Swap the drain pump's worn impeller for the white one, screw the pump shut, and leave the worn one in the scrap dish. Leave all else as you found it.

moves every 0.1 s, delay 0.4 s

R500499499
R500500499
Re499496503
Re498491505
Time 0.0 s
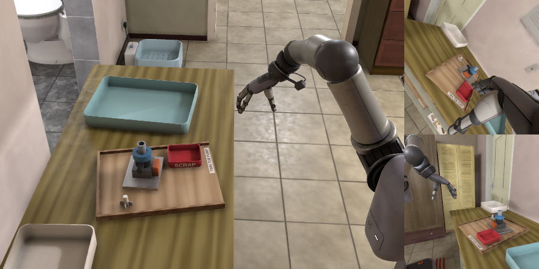C538 R543702540500600500400500492081t513490603i518589604m503590605r489590602e574628478

Re496486507
Re496483509
Re495482510
Re496483510
R501499499e496486508
Re498490506
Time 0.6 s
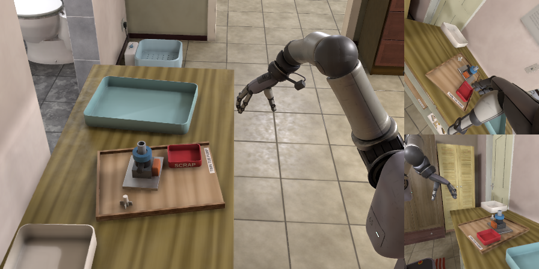C538 R542702540500600500400500492081t513490603i518589604m503590605r489590602e573625479

hold
hold
hold
hold
B500497504
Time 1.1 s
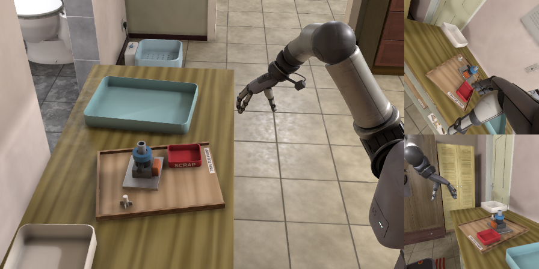C538 R543703540500600500400500492081t513490603i518589604m503590605r489590602e571619483

B499490513
B499481525
B499472537
B499463547
B499456556
B500451564
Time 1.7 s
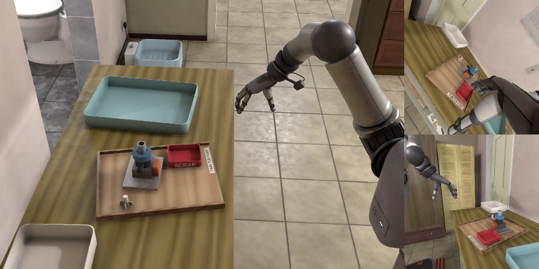C538 R541702540500600500400500491081t513490603i518589604m503590605r489590602e571619484

B501447570
B501444573
B500443575
B500443576
B500443575
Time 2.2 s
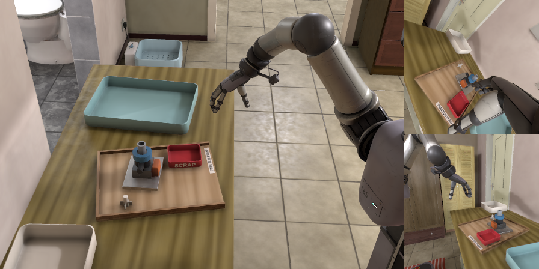C538 R521702542500600500404500472081t513490603i518589604m503590605r489590602e560619493

B500446571
B500450565
B500456558
B500463550
B499470540
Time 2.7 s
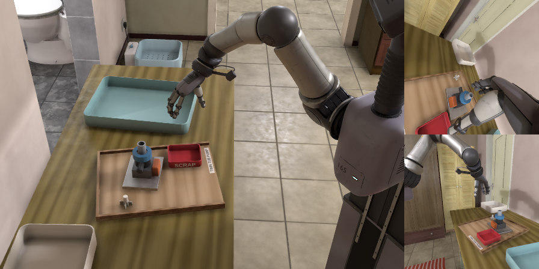C538 R490702538500600500416500446081t513490603i518589604m503590605r489590602e542619501

B499478528
B499488516
B500496506
hold
hold
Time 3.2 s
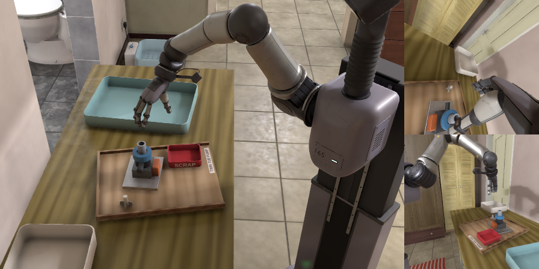C538 R468703528500600500429500429081t513490603i518589604m503590605r489590602e527618503

hold
hold
hold
R502500499500501499500
R505501499501502497500
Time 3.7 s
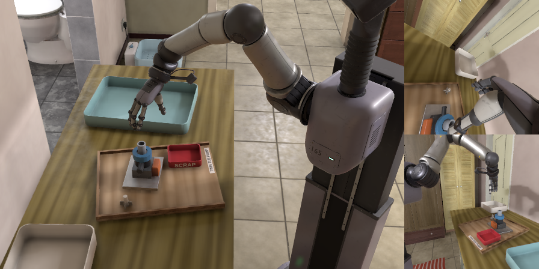C538 R466702526500600500431500427081t513490603i518589604m503590605r489590602e525618504

R507504501501503494500e500500501
R509507502502505491500e499500502
R512509504502508488500e499500503
R515511505503510485500e499500501
R518512506505513482500e498501501
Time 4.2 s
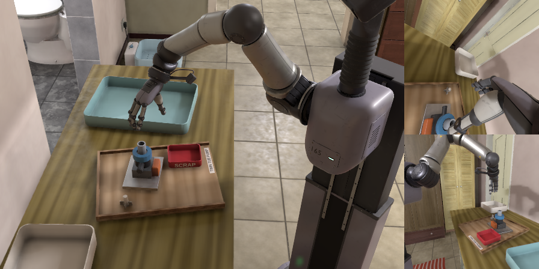C538 R466703527501600500431501428081t513490603i518589604m503590605r489590602e525619503

R520513508507515480500e498501501
R521514511509517480500e498501501
R522514514511519480500e498501502
R522513516513521480500e497501502
R520512518516523481500e497501502
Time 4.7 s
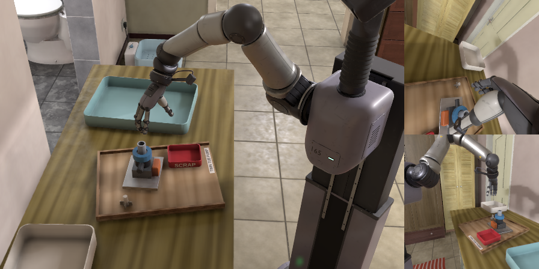C538 R471707529519598502424516436081t513490603i518589604m503590605r489590602e525619504

R518511521519525484500e497501501
R515510522521525487500e497501501
R511508524523525491500e497501501
R506507524524525495500e497502502
R501505525525524500500e497502502
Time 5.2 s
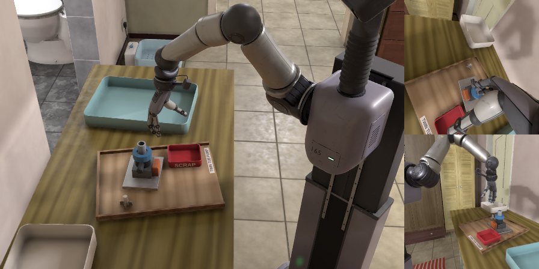C538 R481712535548588508420547463081t513490603i518589604m503590605r489590602e524619505

R496504524524522505500e497502502
R491503522523520509500e497501501
R486502519521518513500e497502502
R481501516519516517500e497502502
R476501511515514520500e497502502
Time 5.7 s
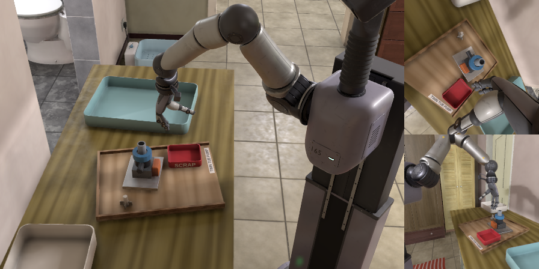C538 R485716545562577514422561510081t513490603i518589604m503590605r489590602e523620505

R473501506512512521500e497502502
R472501501508509522500e497502502
R471501497504507523500e497502501
R471501492500506523500e497501501
R473502488497505522500e497501501
